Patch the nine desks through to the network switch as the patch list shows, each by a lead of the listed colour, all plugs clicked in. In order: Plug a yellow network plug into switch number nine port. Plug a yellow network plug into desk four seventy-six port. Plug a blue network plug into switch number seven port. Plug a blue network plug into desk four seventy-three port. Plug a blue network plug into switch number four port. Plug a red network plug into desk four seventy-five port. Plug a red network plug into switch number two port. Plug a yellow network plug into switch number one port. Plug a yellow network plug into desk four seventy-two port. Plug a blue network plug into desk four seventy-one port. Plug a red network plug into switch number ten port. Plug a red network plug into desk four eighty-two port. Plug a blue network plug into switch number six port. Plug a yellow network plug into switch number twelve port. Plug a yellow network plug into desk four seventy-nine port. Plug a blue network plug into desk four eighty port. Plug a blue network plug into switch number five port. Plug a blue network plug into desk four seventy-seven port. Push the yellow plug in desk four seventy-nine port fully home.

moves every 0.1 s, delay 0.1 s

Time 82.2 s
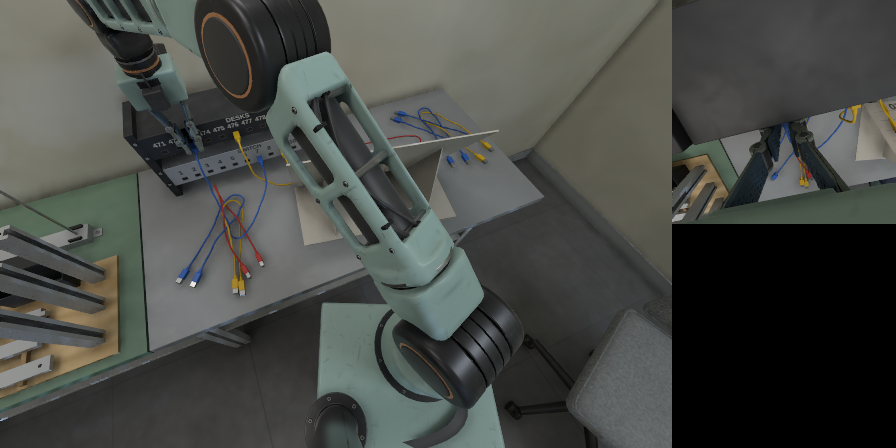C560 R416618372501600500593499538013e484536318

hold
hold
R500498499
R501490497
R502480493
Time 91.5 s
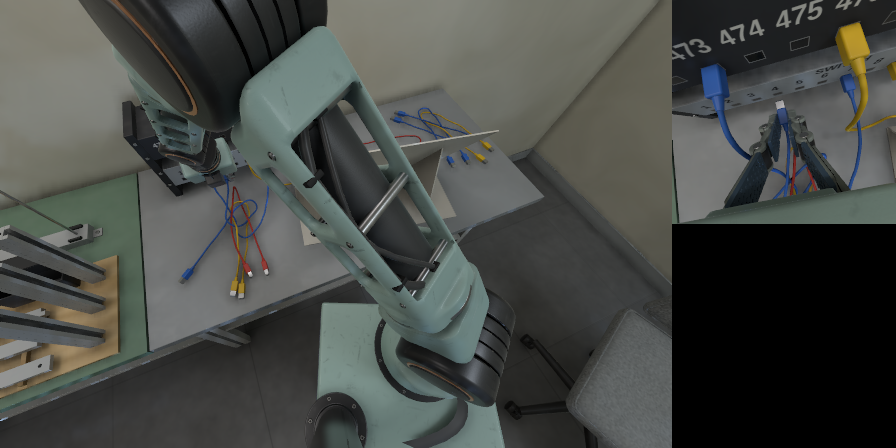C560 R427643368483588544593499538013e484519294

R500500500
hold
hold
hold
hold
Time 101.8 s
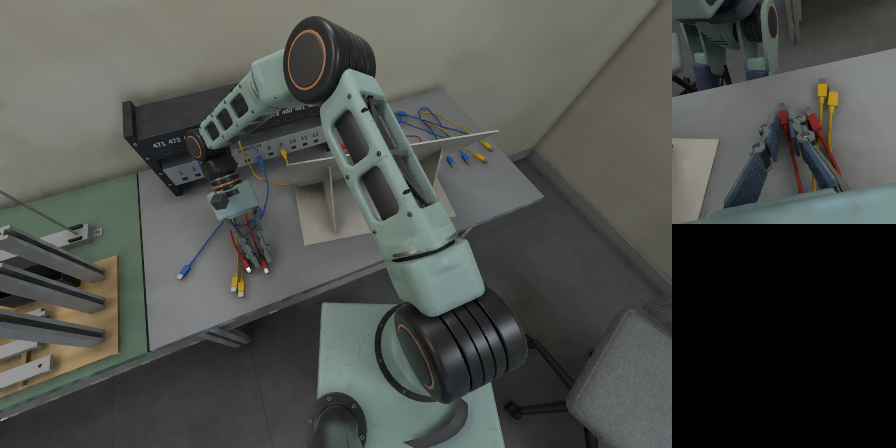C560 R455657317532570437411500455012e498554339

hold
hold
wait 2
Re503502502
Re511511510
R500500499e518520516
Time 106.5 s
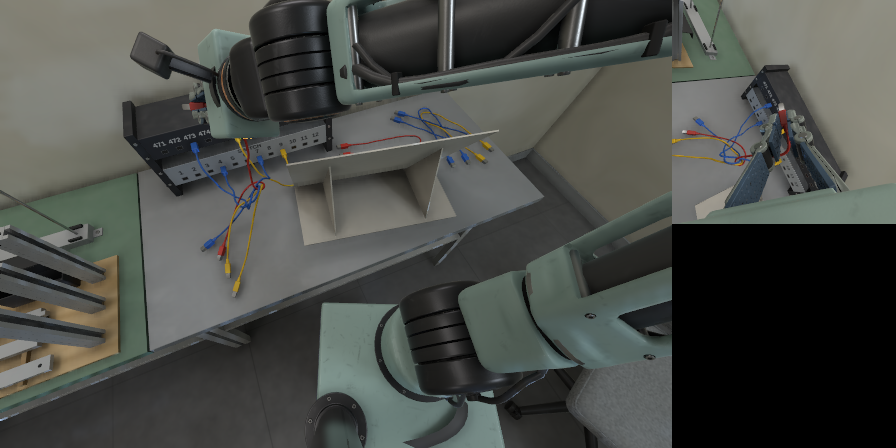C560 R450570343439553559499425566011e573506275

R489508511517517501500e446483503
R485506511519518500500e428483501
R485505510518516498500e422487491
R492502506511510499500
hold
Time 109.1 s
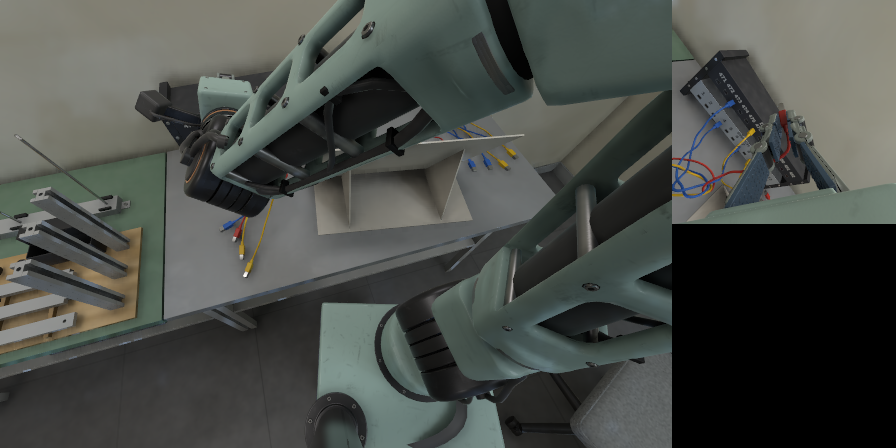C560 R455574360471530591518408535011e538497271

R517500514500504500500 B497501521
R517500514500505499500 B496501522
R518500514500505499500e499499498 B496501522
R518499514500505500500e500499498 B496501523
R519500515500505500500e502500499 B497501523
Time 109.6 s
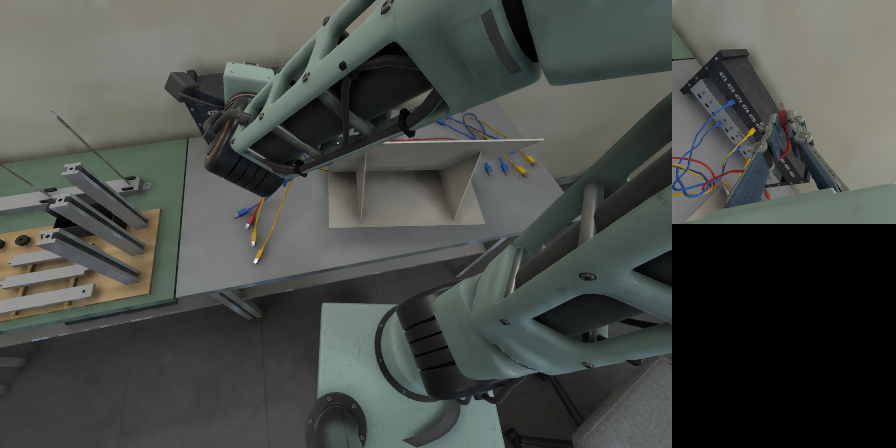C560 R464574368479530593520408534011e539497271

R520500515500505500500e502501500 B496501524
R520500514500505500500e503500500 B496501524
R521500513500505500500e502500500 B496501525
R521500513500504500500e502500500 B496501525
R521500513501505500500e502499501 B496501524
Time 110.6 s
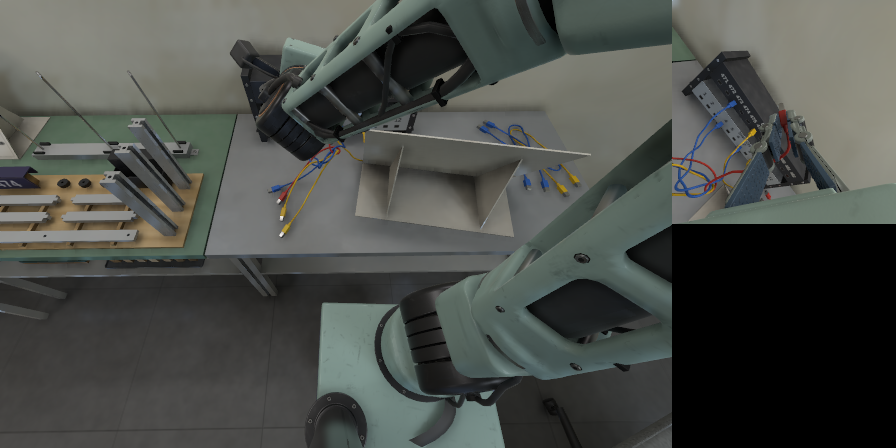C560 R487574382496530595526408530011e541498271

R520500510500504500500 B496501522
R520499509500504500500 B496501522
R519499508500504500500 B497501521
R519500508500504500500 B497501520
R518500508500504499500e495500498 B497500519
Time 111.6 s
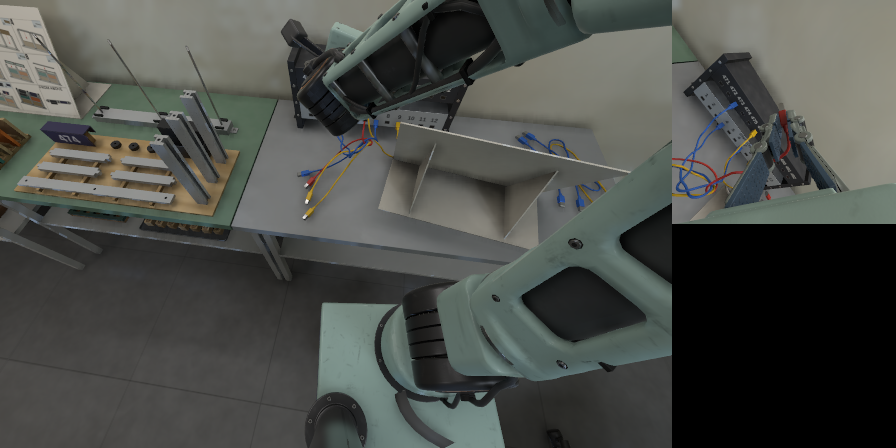C560 R507574391510530595530408526011e542498271

R512500504500502500500 B498500512
R510500503500502500500 B498500511
R510500503500502500500 B499500510
R507500503500502500500 B499501508
R506500502 B499501506
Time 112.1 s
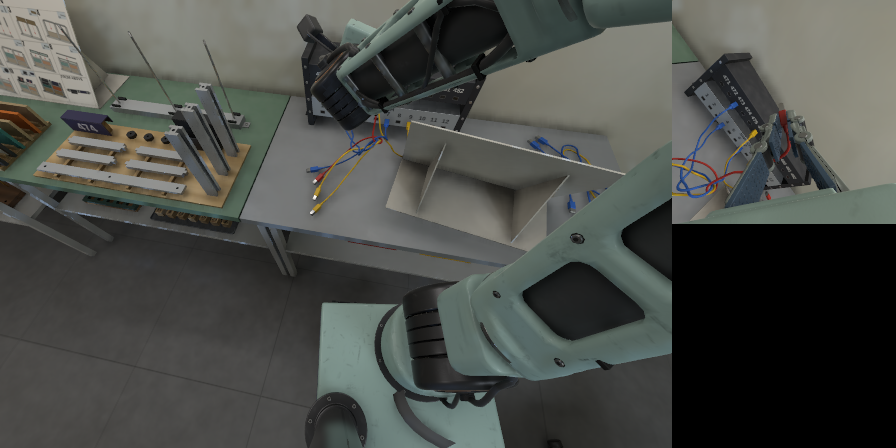C560 R514574393514530594531408525011e543498271

R505500501 B499500505
R504500501500501500500 B499500504
hold
R500500500
hold
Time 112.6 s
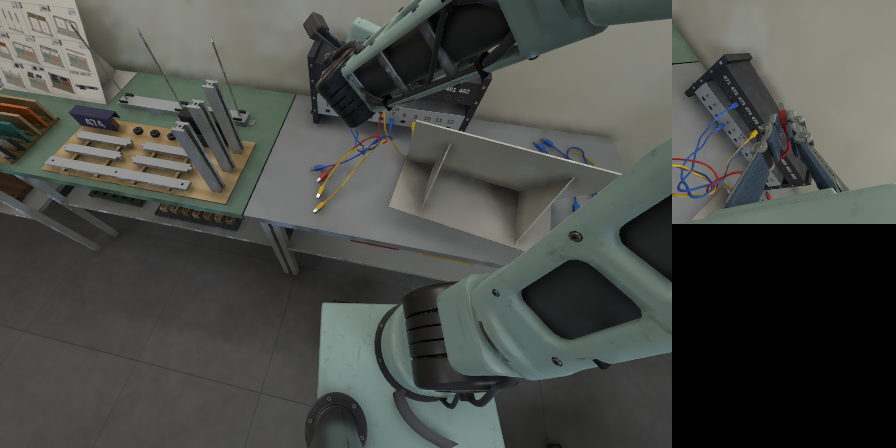C560 R516574394516530594532408524011e543498271

hold
hold
hold
R500499500
R501498501
R502496502500501499500
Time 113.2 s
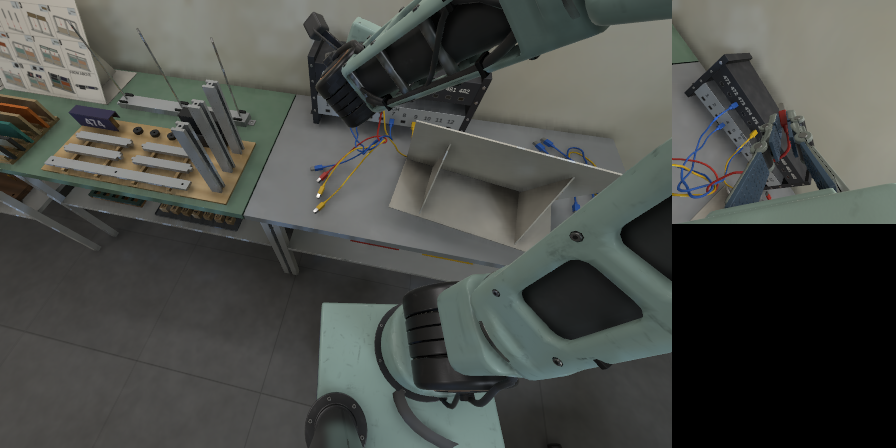C560 R516574394516530594532408524011e543498271

R502495503501502499500e500500503
R502494504501503499500e500500504
R503494505501503499500e500500504
R505494505501503499500e499500503
R505494505501503499500e497500503
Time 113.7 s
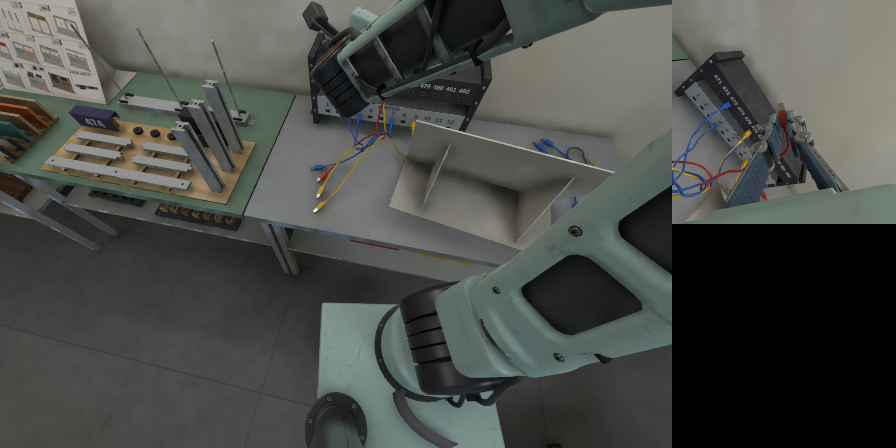C560 R518571396520529594531408522011e543498273

R505495505501504498500e494500503
R505497505501504498500e491500503
R504498505501503499500e490499503
R503499504501502499500e493499503
R503499503500502499500e499500505
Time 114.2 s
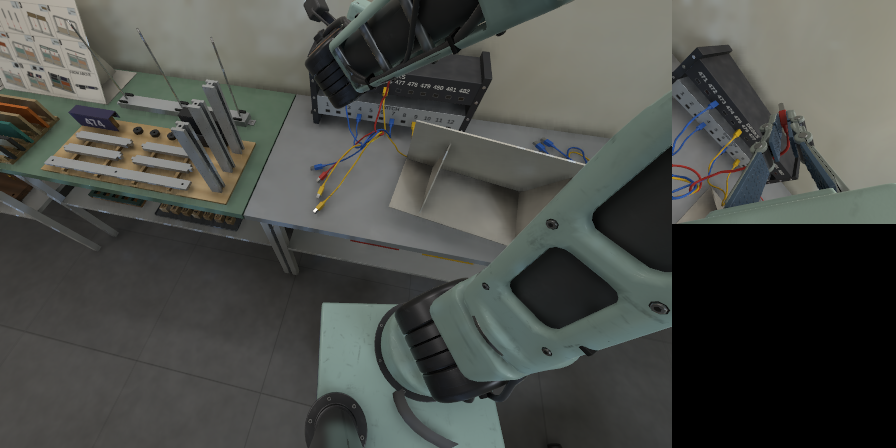C560 R520569399527526593530406518011e540498275

R503500503500503499500e506502510
R505501504501503499500e515504518
R505503506502504498500e519506526
R507505507501505498500
R506509508501506498500
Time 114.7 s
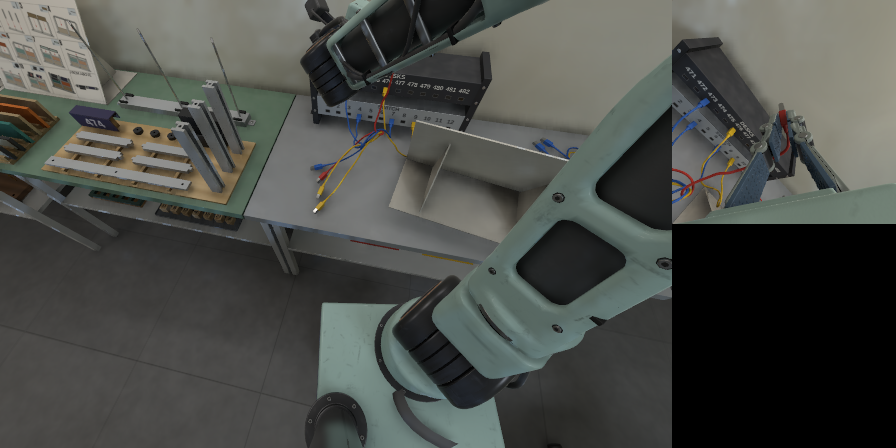C560 R522570401533525591529406515011e544500283

R507512508501507498500
R507518509501508497500e504516541
R505522508502508496500e497518542
R503525507502508496500e492520542
R503529506501509497500e487522541
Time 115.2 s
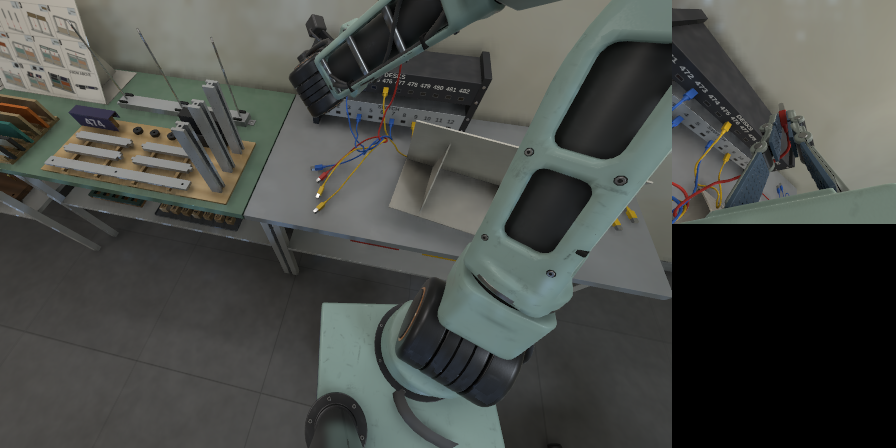C560 R526579406546520586526404509011e548507303

R502530505501509497500e481522538
R501531503501509496500e476522534
R499532501501509496500e471522530
R498531499500508496500e469520524
R497528497500507496500e468518519
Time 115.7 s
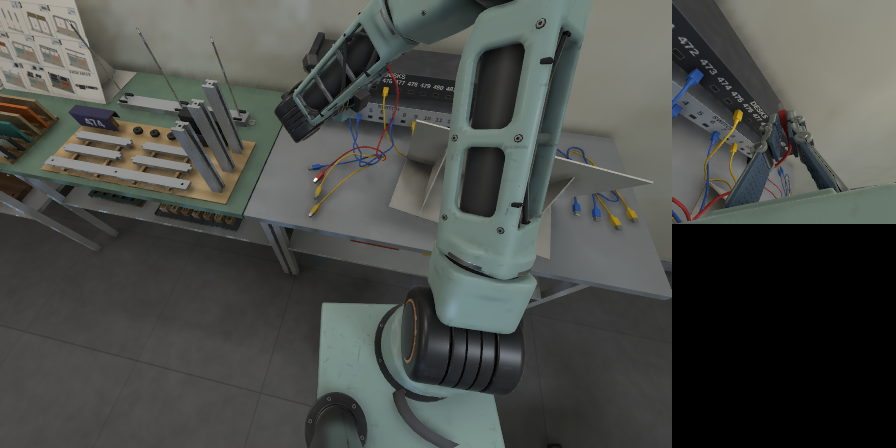C560 R526596407562515577520402503011e537520323

R496524496500507497500e467516514
R494521495500507497500e466514509
R494516495500506497500e467511504
R493511495500505497500e470508499
R492507494500504497500e472505496
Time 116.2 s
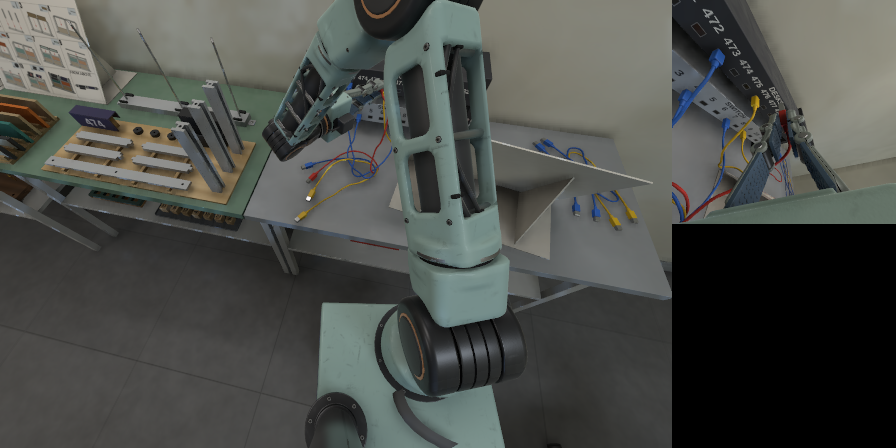C560 R524607405571509569513401500011e518528330

R491503495500503497500e475503494
R492500495500502498500e478501493
R492498496500502498500e482499492
R491496497e484499492
R492496497499501499500e487499492
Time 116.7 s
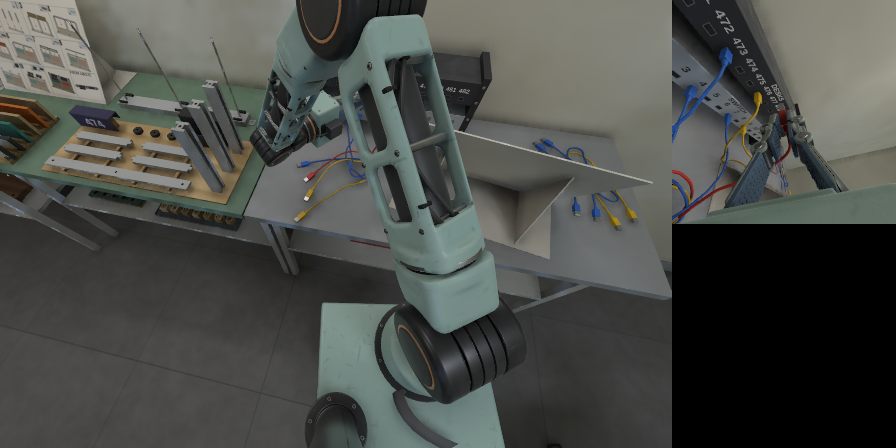C560 R519608403575506566509400499011e505530327

R494496497e491499494
R496497498500500499500e493499496
R498498499e495500498
hold
R500500500
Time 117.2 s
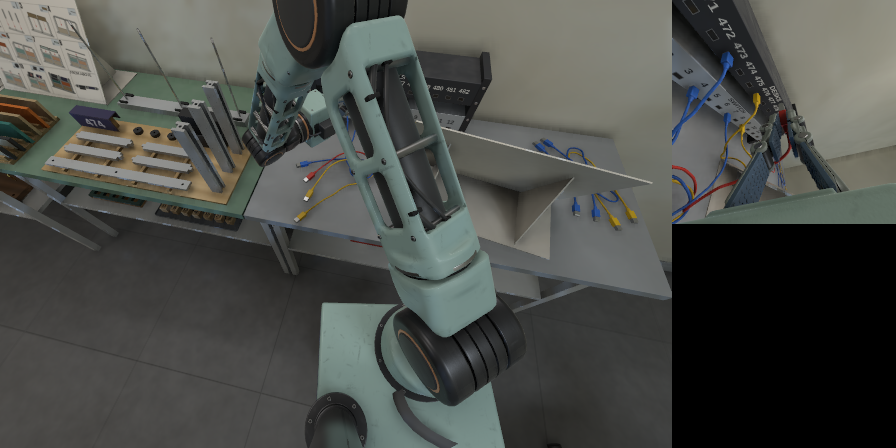C560 R517606402576505565507400500011e500530324

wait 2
R501507507500502499500
R503515515500505497500
R505524523500507496500
R505527526500507496500
R505524524499506497500
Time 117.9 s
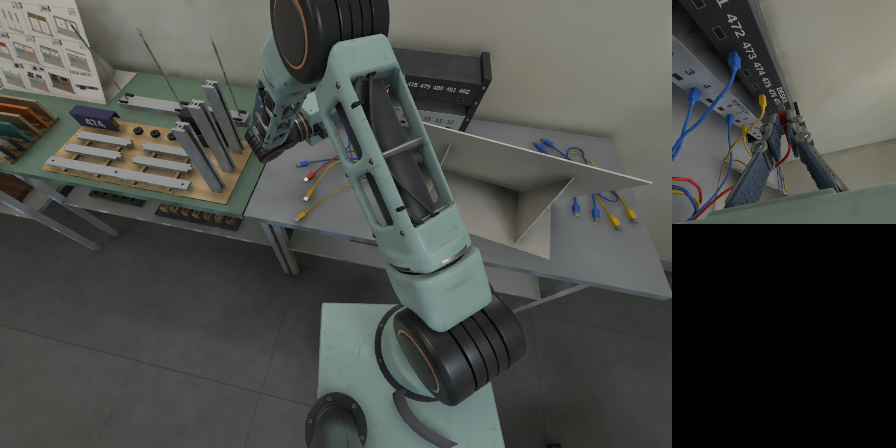C560 R518612408580503560504400499011e497539330

R504519519499503498500
R504512515500501499500
R502508511500500499500
R501504505
hold
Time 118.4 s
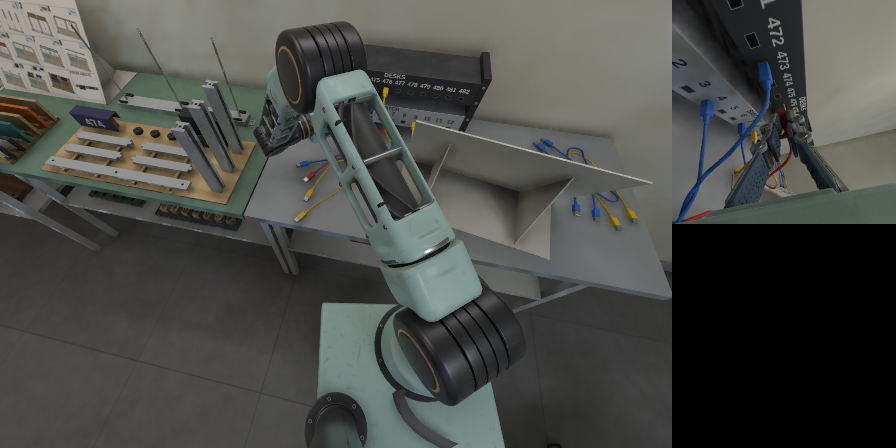C560 R520622417584500554499400500011e495553337

R500500500
hold
hold
R500500502
R501500505
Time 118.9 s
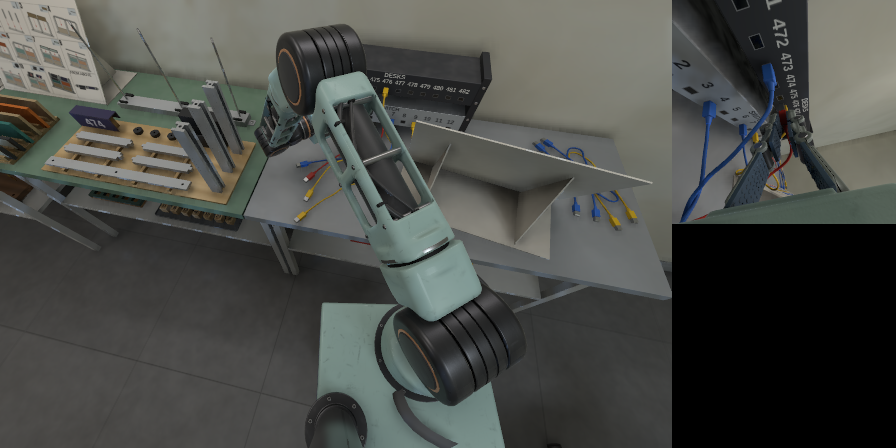C560 R520622418584500554499400500011e495554337

R501500506501501500500
R501500505
R501500505
R501500505
R501500506
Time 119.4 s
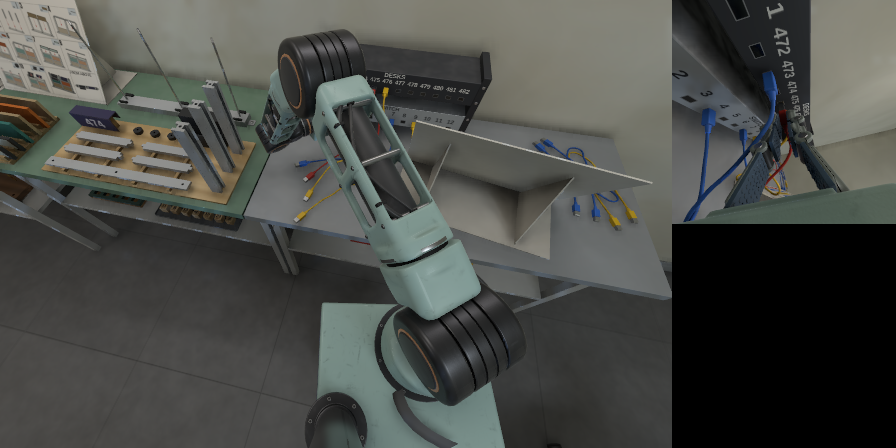C560 R521622421585499553499400499011e495555338

R501500506
R501500506
R501500507
R501500508
R501500508
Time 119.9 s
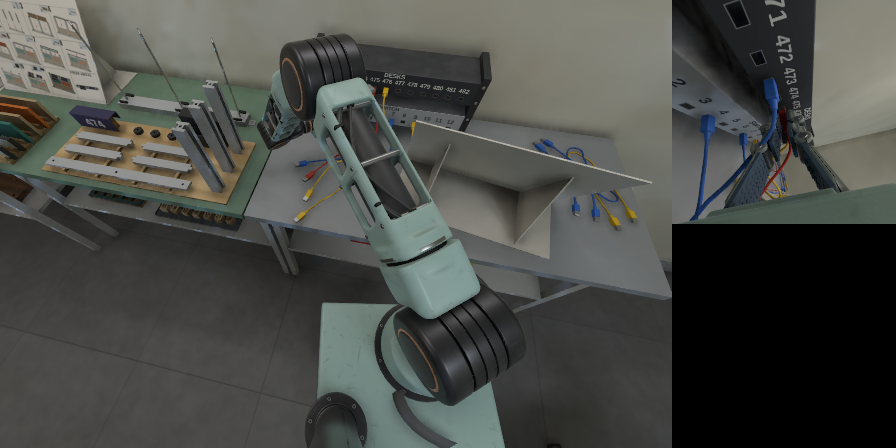C560 R521622423585499552499400499011e495557339

R502500510
R502500511
R502500511
R502500512
R503501514
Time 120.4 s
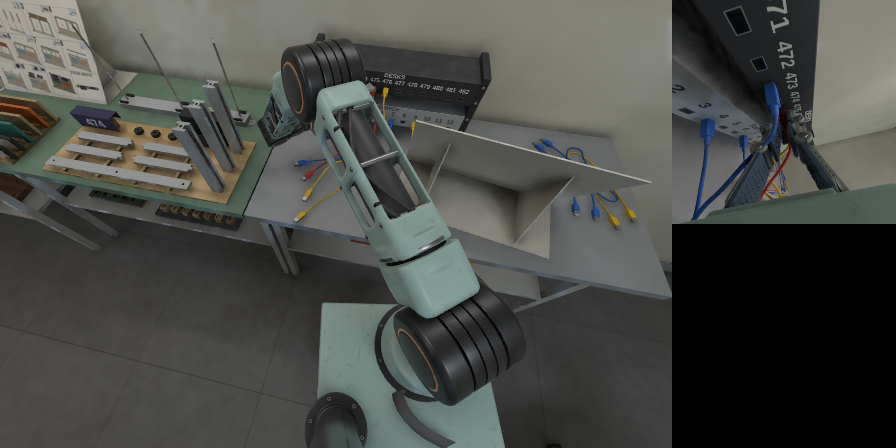C560 R521622425586499551499400499011e495558340

R500502502500499500500
R500501502
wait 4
R500501501500500500500
hold
hold
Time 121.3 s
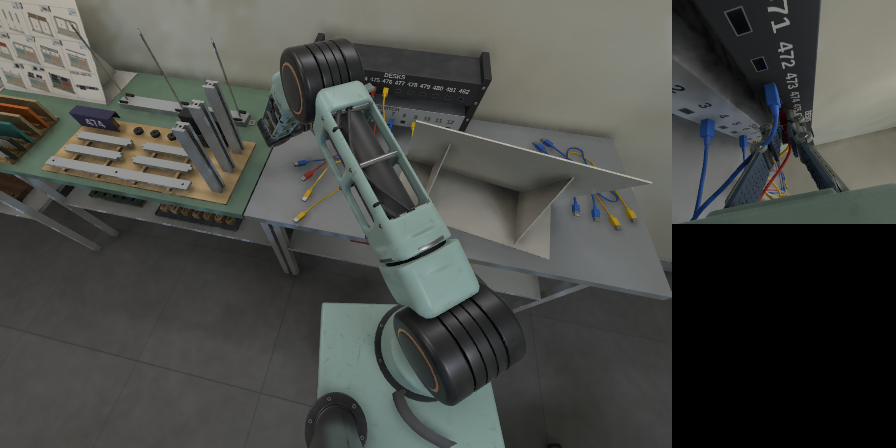C560 R521622425586499551499400499011e495559340

hold
R500500500
hold
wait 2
R500500500500500500511
hold
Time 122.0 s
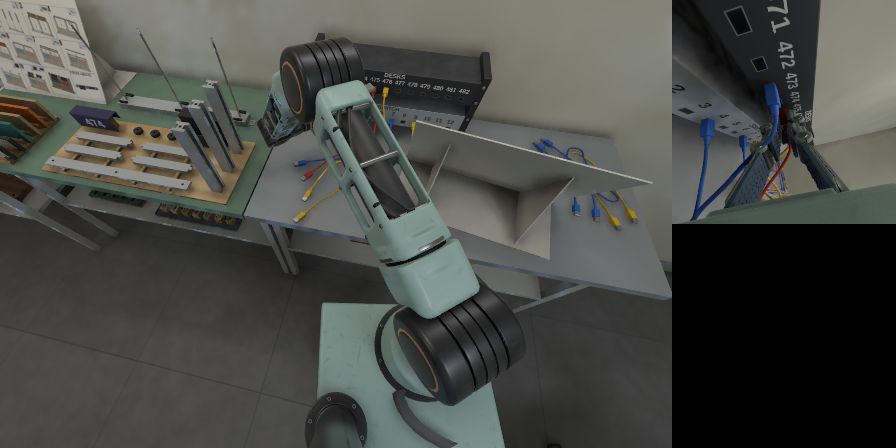C560 R521622424586499551499400499011e495558339

hold
hold
hold
R494501497500499500500
R486501493499498501500
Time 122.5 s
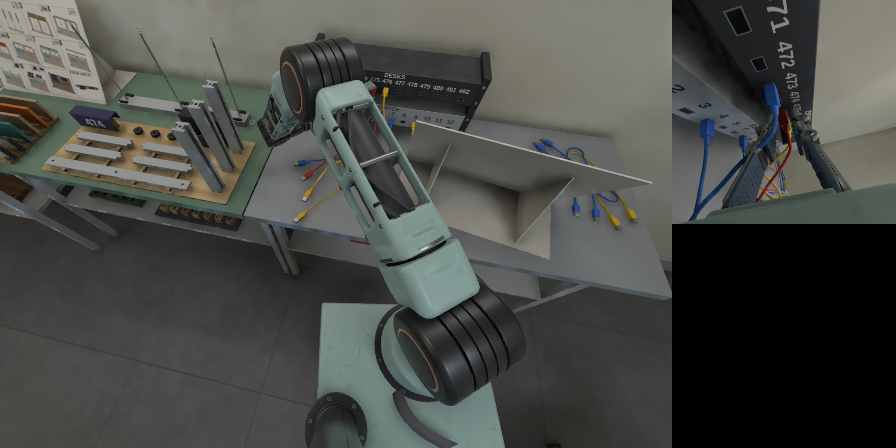C560 R521622424586499552499400499022e495558339

R477500488
R472500484
R471499483501500503500
R475496485502500507500
R484492490503499514500
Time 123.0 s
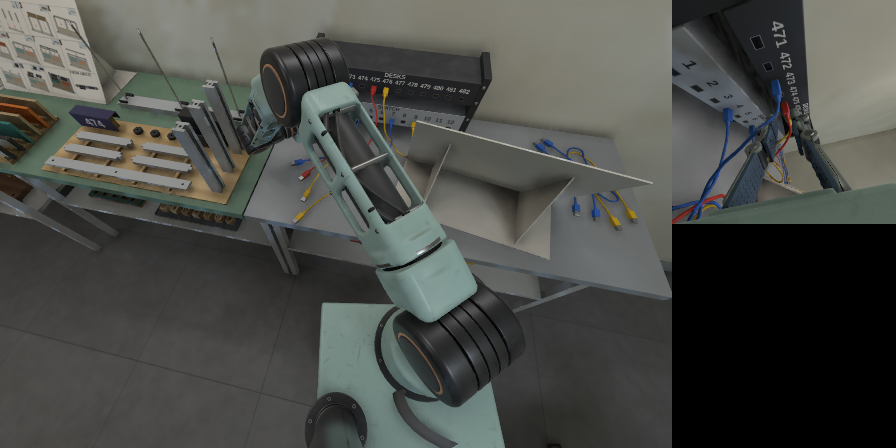C560 R508622417585502553503400499022e490557336

R494490496504498521500
R500487499506498525500
R501486500506499526500e531458489
R501486500506499526500e533460487
R502486500506498526500e533460483
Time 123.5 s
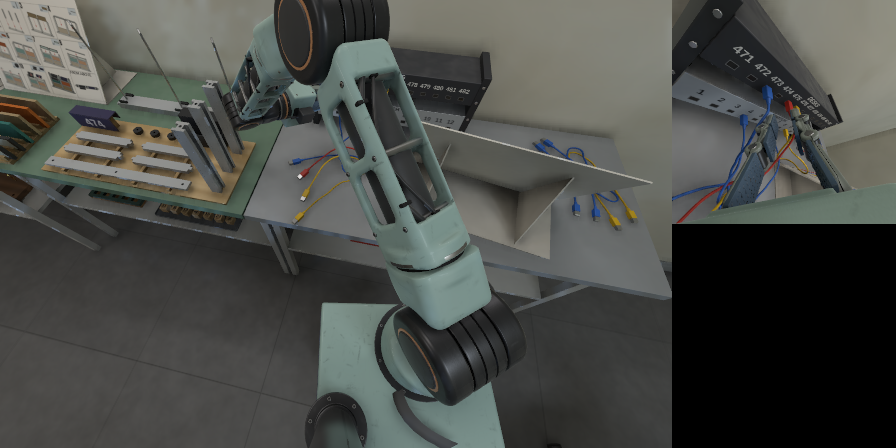C560 R506616415576531558543410491022e498538330

R501486499507498526500
R502488499506499526500
R503488500506499526500
R503488499507499526500
R503488499507499525500
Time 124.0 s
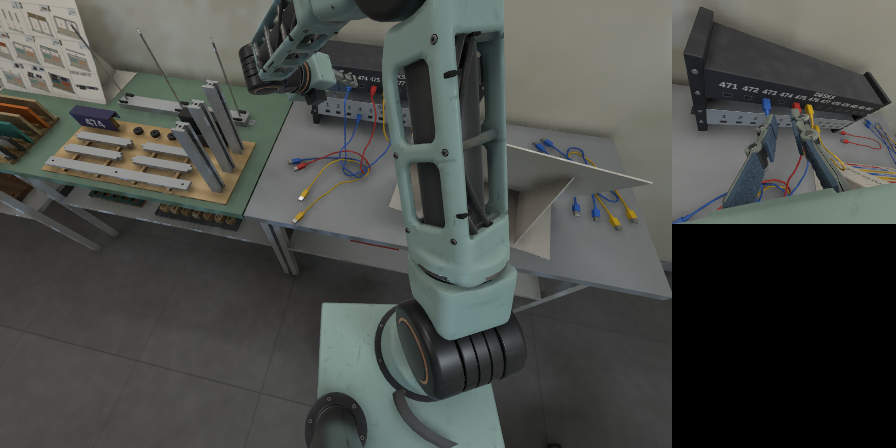C560 R507609415553554566580443483022e515519319

R503488499507499526500
R503489499506498525500
R502491498506497525500
R500496496504491522500
R497503493500482516500
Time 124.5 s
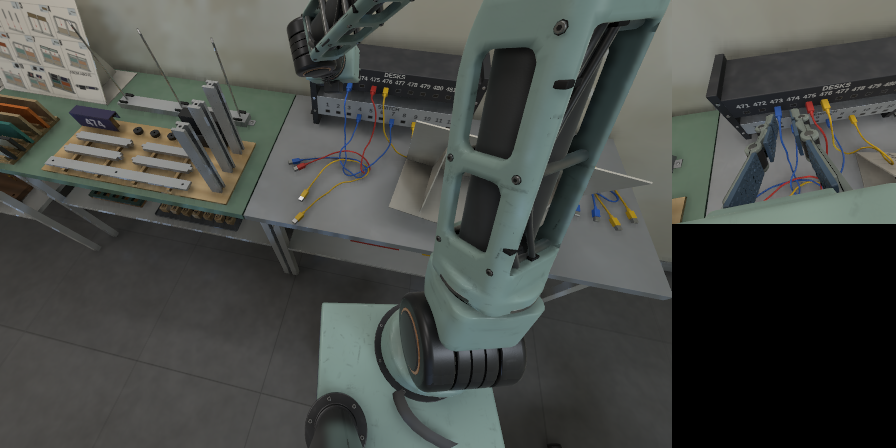C560 R508603414521563575598489482022e528506303

R495510490497477509500
R495513488496476504500
R494515489496476501500
R495515490496477499500
R495514491496477499500
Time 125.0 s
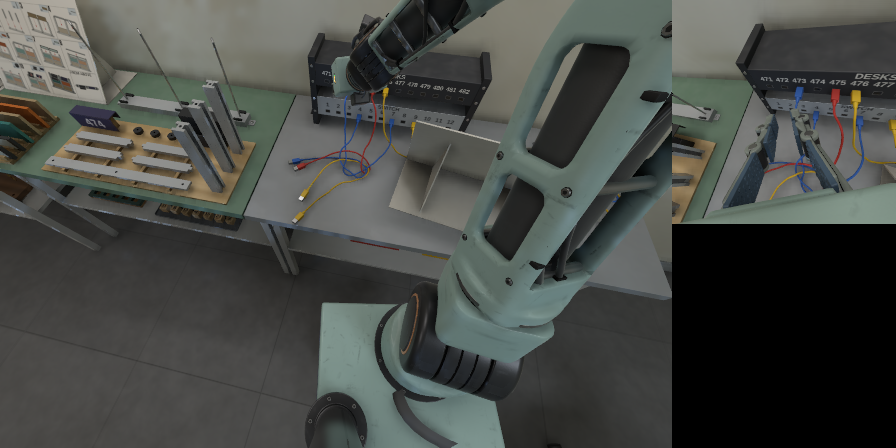C560 R505609408482568571597501524022e540503297

R493512492497476499500
R493513492497473498500
R491515491497470498500e531518517
R490517490497469498500e515516520
R489518490497469498500e502514523
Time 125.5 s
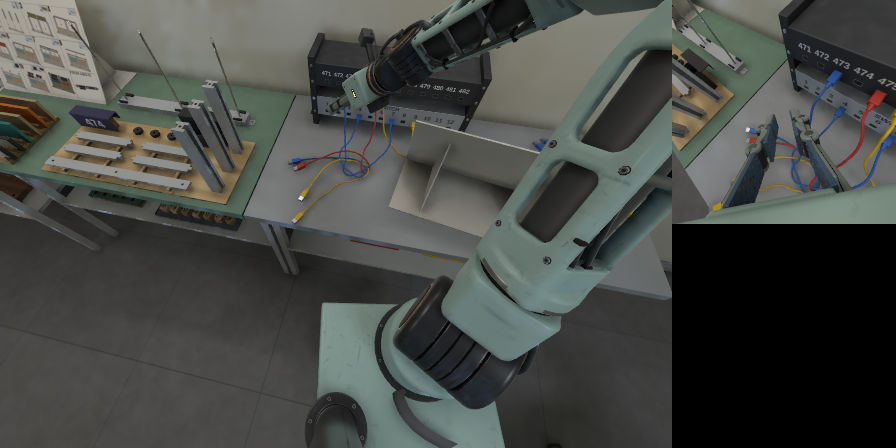C560 R501617403454573550574500568022e560511304

R489518489497469497500e493513526
R489518489498469496500e486513528
R489518489498469496500e480514529
R489518489499469496500e476516529
R488518489499469495500e472517528
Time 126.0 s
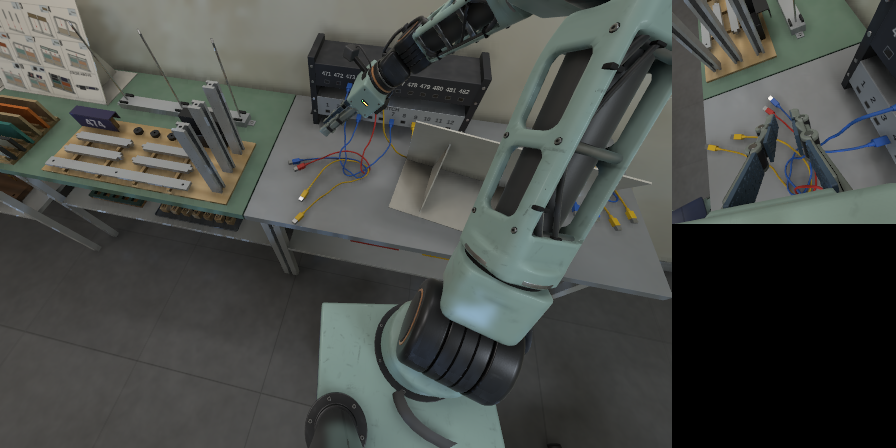C560 R496627397440579514523501597022e556519318

R488518489500469495500e469518526
R487518489501469495500e466519524
R487518489501470495500e463519521
R486517489501470495500e461519518
R486517489502471496500e460518515
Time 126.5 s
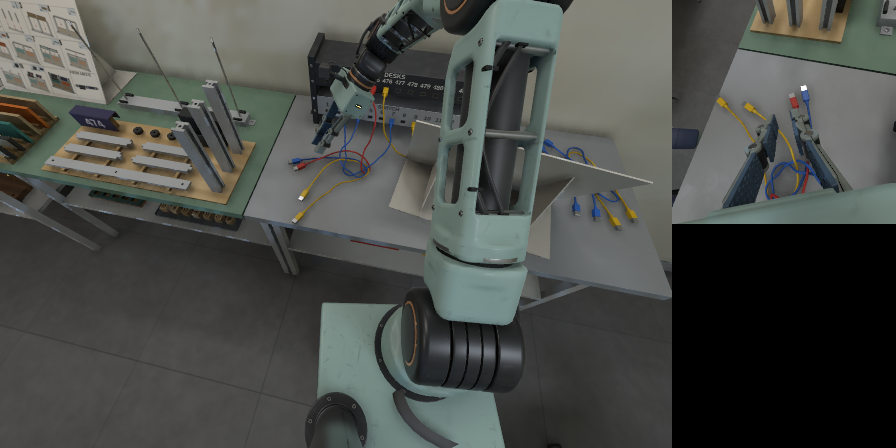C560 R489637391449584480465501594022e538528332

R488516489502473497500e462516510
R490513491502477497500e467514506
R493509494502484498500e476509503
R496506496501491499500e486505501
R499502498501496499500
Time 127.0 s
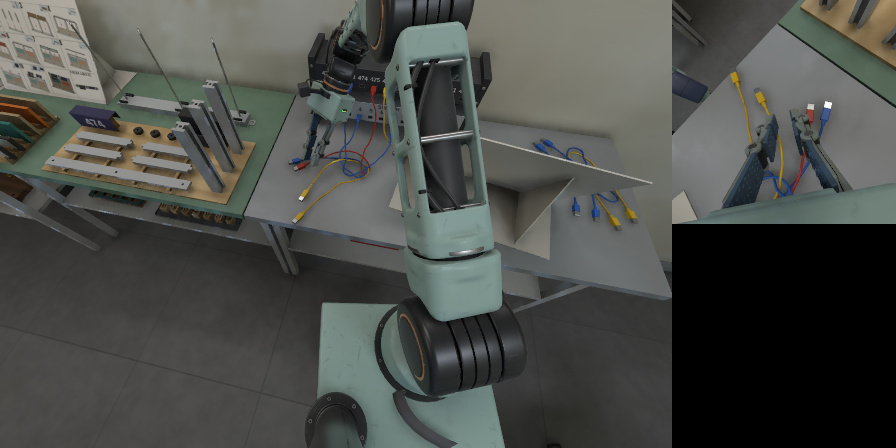C560 R484644387465587465430501571022e520537337

R499501499
R500500500
hold
R500500501500501500500
R497500503501505499500e493497496
R494500506503510497500e485493491
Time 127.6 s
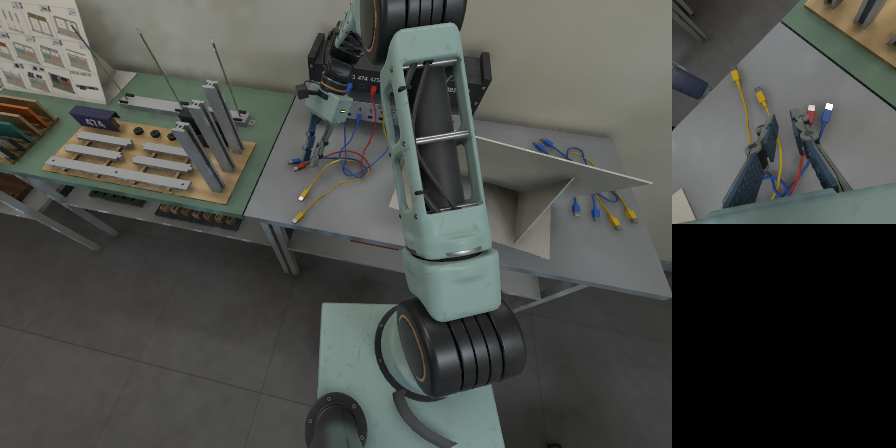C560 R483644387466588465429501571022e519537337

R490499510505515494500e477490486
R489499512505519492500e477489484
R489499512505519493500e482490486
R491499510504516494500
R494500507502511495500
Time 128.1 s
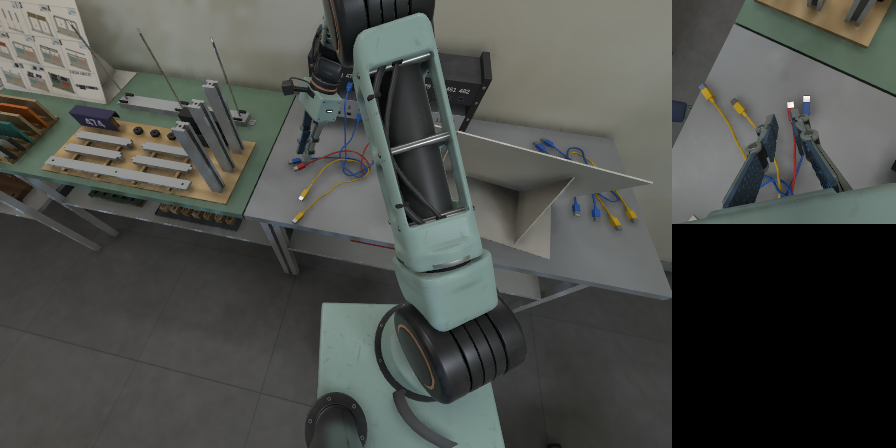C560 R478644392468593483454501589022e509532331

R496500504501506497500
R499500502
hold
hold
hold
R500506500499500503500
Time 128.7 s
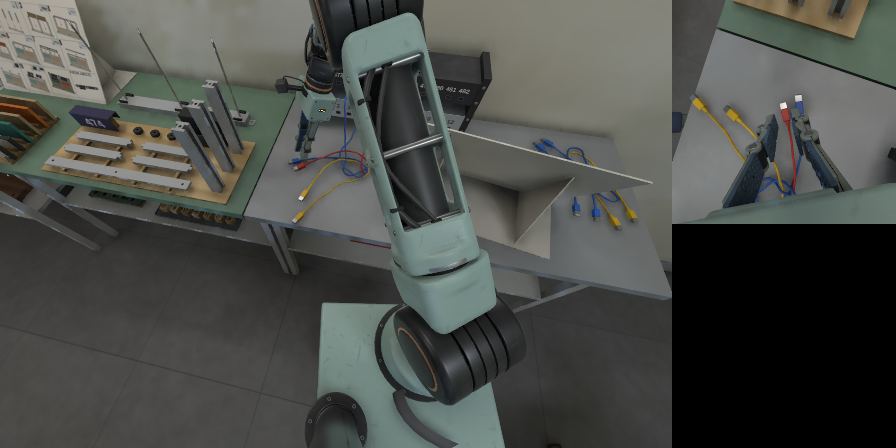C560 R477644394471595486461501592022e506532329

R501512501498500507500
R502515501496500509500
R502516500496500510500
R501516500497500508500
R501515500498500505500
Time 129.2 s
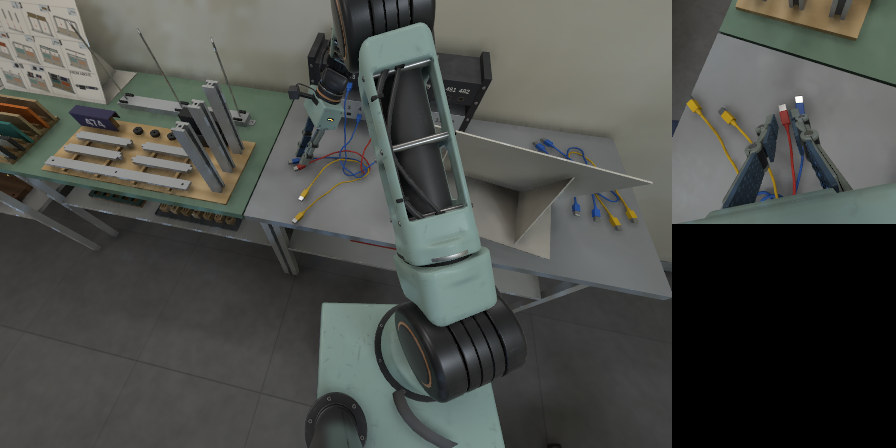C560 R477651394458589482461501592022e511537335

R500512500499500503500
R500509500
R500505500
hold
hold
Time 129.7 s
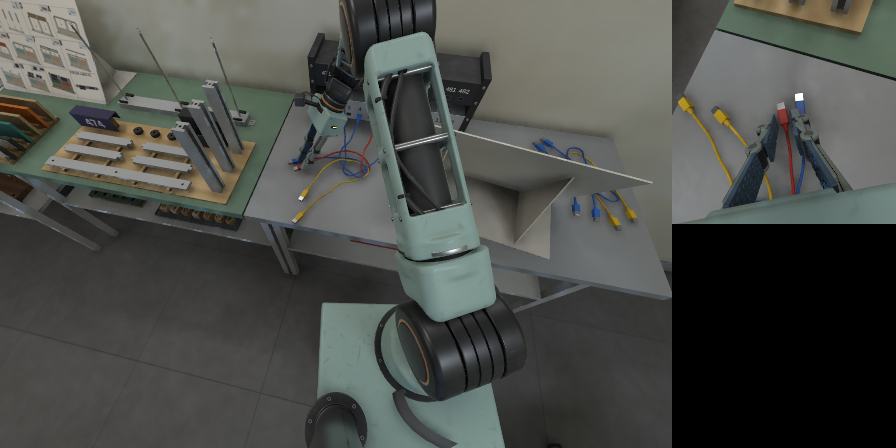C560 R477655394455587480461500592022e513541338

R500502500500500500478
hold
hold
hold
hold
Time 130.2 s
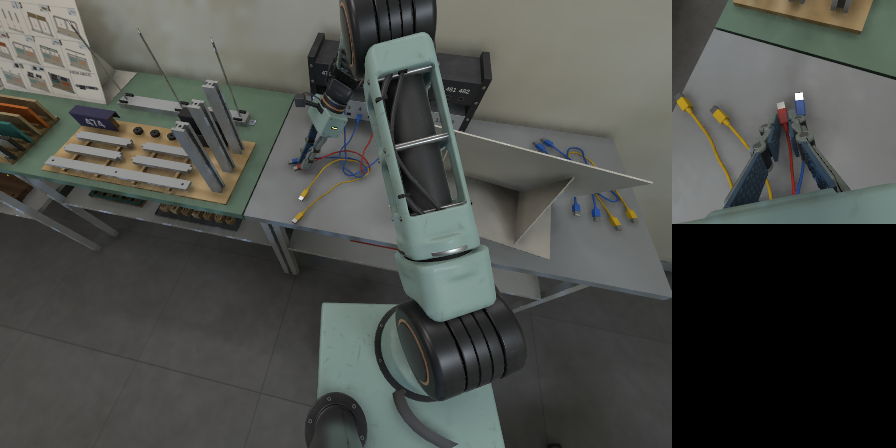C560 R477656394455587480461500592013e513541338

hold
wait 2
R500489500500501500500
R501478501500503500500
R504473502499510500500
R507475504499518501500
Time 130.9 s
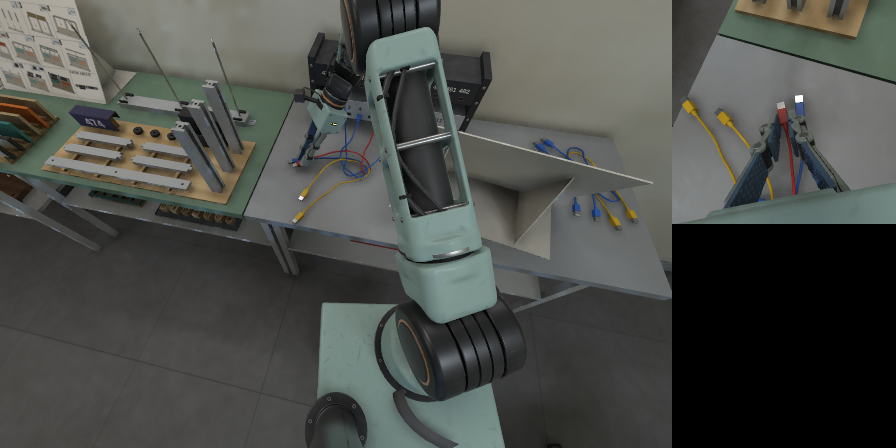C560 R477651394454587482463500593013e513538336

R509477507499526503500
R509480508499530503500
R510482508500532503500e510473477
R509482508500532503500e508472474
R509481508501532503500e504474473
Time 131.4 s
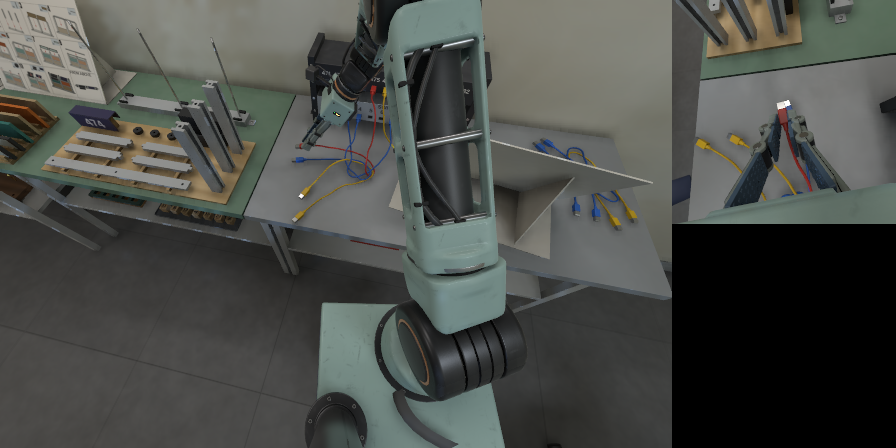C560 R482639397447585505511501599013e518524326

R508482508501532502500e501476471
R507482507501532502500
R507481507501532502500
R507481508502533502500
R507482508502532501500
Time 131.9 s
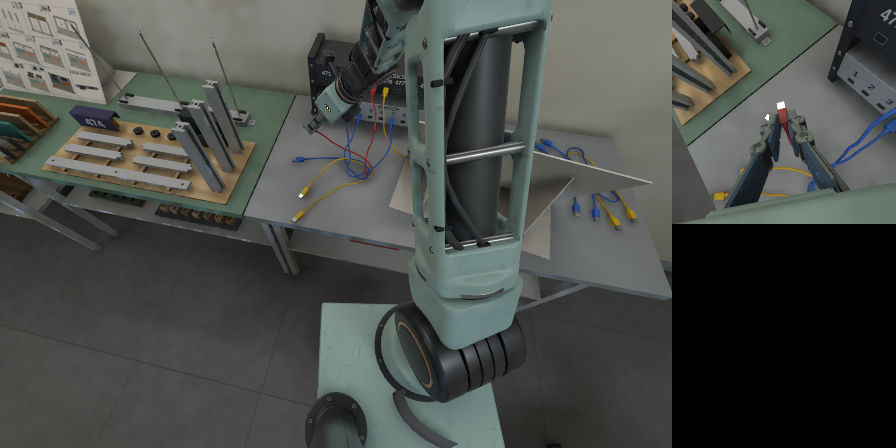C560 R486629402456581538567501574013e518512311

R506484508502530500500
R504485508502528500500
R504486507502525500500
R503488506502521500500
R503490506502519500500
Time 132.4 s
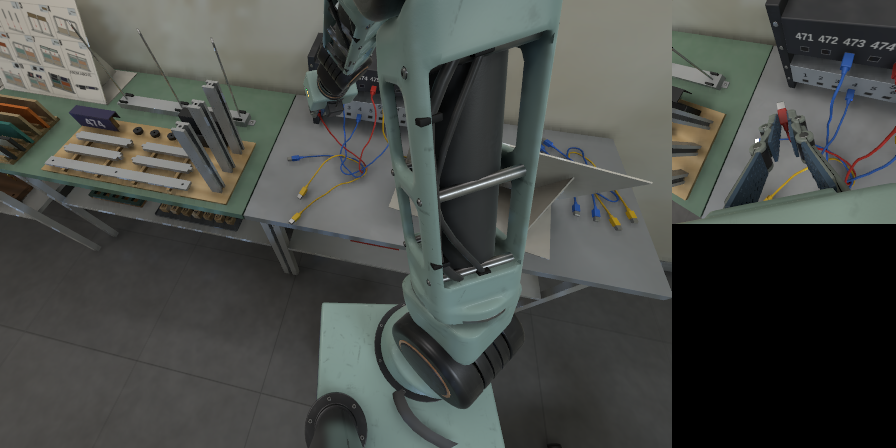C560 R490620406482579559596501528013e509508298

R503492506502519500500
R505495509502523499500
R505499512503525499500
R503513515503518499500e442549498
R505529515502510499500e464542513
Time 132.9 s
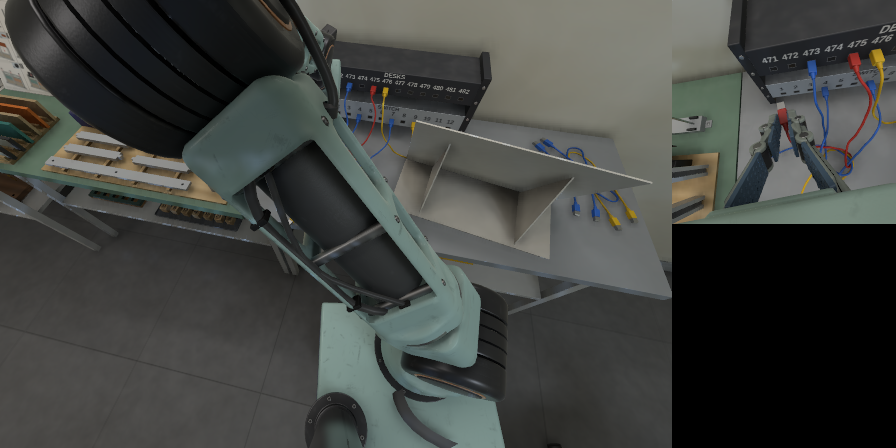C560 R492616410507577564599501488013e478521288

R507539515e481533521
R506539513
R506534512
R507527511
R507520510500500501500
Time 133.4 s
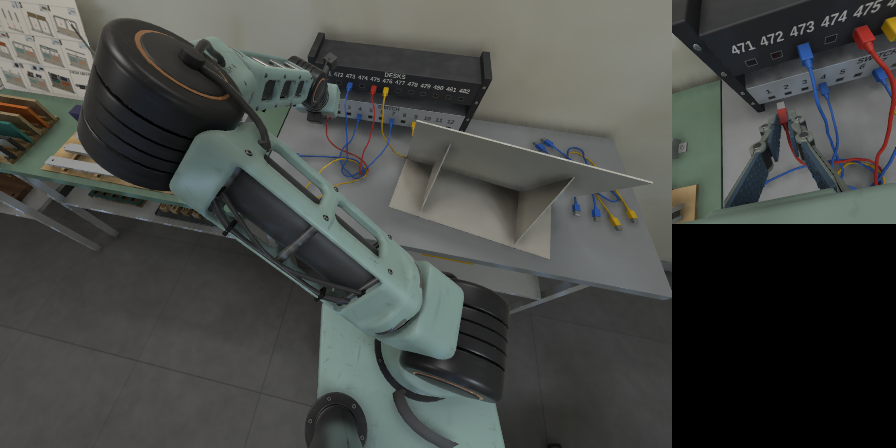C560 R495634418514575564598500479013e468537298

R508516510
R507512509
R506509507
R503505504
hold
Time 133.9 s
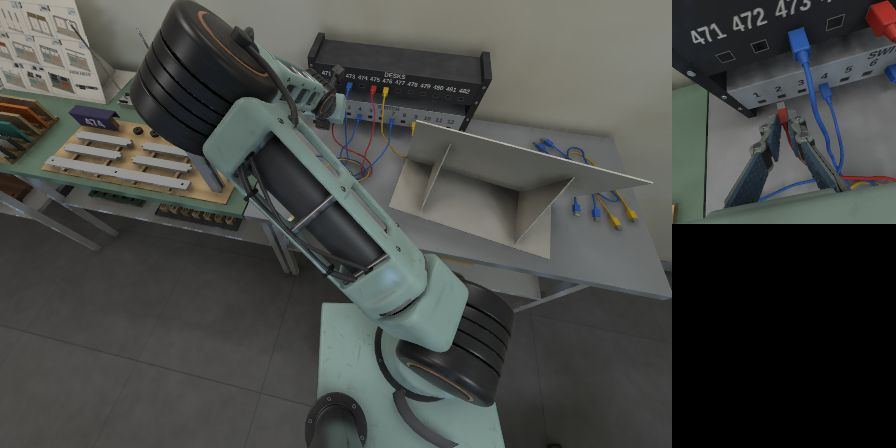C560 R499642423513575564598501479013e473539308

hold
hold
R501499501
R502498502499500499500
R502498504498500499500
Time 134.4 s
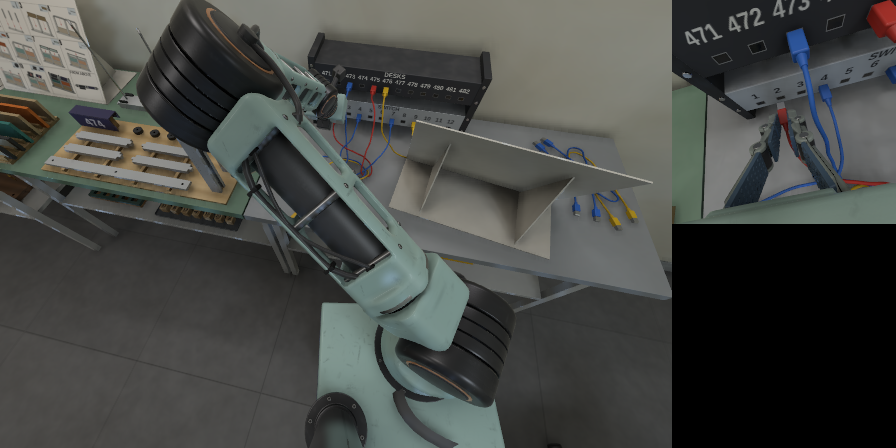C560 R500643424513575564598501479013e473539309

R501500504
R501501505
R502500505
R502500505
R501500506
